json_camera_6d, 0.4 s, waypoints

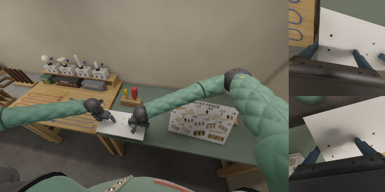R -45 214 773, -12 56 82, -97 -22 1, 110. L -275 181 800, 15 60 78, 97 6 -23, 110. Base. Camera 861, 0 -67 -74
{"right": {"position": [-0.045, 0.214, 0.773], "rotation": [-0.190, 0.796, -0.575, -0.974, -0.225, 0.011], "gripper": 0.110}, "left": {"position": [-0.275, 0.181, 0.800], "rotation": [0.184, -0.795, 0.578, 0.971, 0.057, -0.232], "gripper": 0.110}, "base": [0.000, 0.000, 0.000]}

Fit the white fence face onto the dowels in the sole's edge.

{"right": {"position": [-0.054, 0.218, 0.784], "rotation": [-0.184, 0.799, -0.572, -0.971, -0.237, -0.019], "gripper": 0.110}, "left": {"position": [-0.262, 0.188, 0.809], "rotation": [0.178, -0.800, 0.574, 0.964, 0.027, -0.263], "gripper": 0.109}, "base": [0.000, 0.000, 0.000]}
